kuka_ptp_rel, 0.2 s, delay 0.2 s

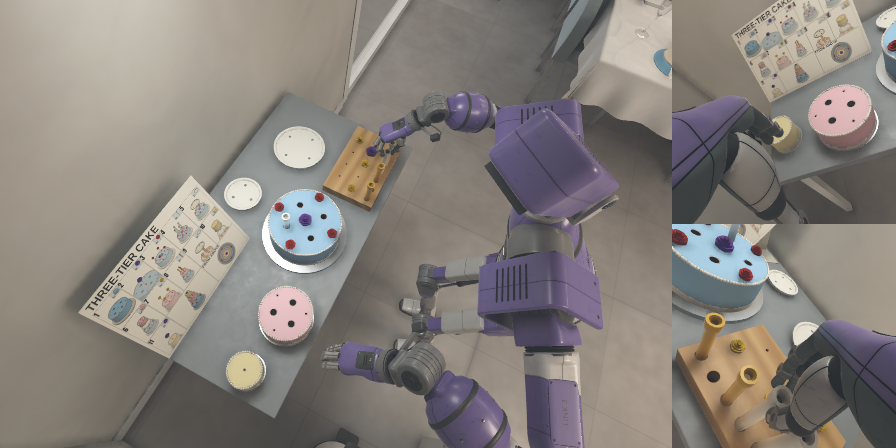R joints -3 50 22 128 54 -65 2, 371 -338 874, 0 0 -100, 97 26 0, 19, tips 15 28 124, 24 62 126, 7 62 126, -10 40 66. L joints -36 74 57 139 59 -64 40, 371 341 982, 0 0 -100, -100 0 0, 96, tips 15 12 123, 21 -106 124, 4 -106 125, -13 -107 122. Torso joints 443. Base. Camera 464 466 1901, 1 -44 -90, -98 -20 8

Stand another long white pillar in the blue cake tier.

R: PTP_REL {A1 0.27, A2 1.12, A3 1.67, A4 1.36, A5 1.44, A6 -1.82, A7 1.20}
R: GRIP(1.7)
R: SET_thumb({thumb_x 1.3, thumb_y 9.1, thumb_z -4.2})
R: SET_index({index_x -1.1, index_y -4.8, index_z -1.9})
R: SET_middle({middle_x -0.9, middle_y -4.7, middle_z -2.7})
R: SET_ring({ring_x 0.0, ring_y 0.1, ring_z -2.0})
L: PTP_REL {A1 -0.01, A2 -0.05, A3 0.01, A4 -0.01, A5 0.02, A6 0.01, A7 -0.05}
